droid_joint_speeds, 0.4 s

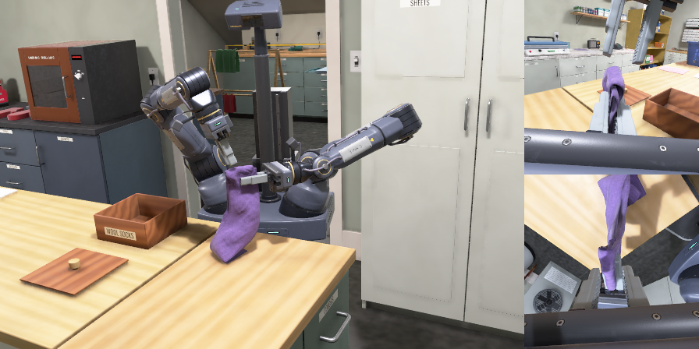R joints -9 39 45 57 -25 93 -78, 484 30 268, -2 37 -93, -82 -53 -19, 28. L joints 63 41 79 124 -86 -19 -160, 478 61 208, 55 -83 1, -83 -55 -2, 6. Torso joints 453. Base. Camera 1786 465 671, -92 -25 -31, -24 97 -6

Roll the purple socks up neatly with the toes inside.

[-0.12, -0.12, -0.21, 0.08, -0.44, 0.01, -0.05, 0.12, 0.04, 0.26, 0.21, 0.05, 0.60, 0.28, 1.22, 1.00, 0.000, 0.000, 0.000, 0.000]
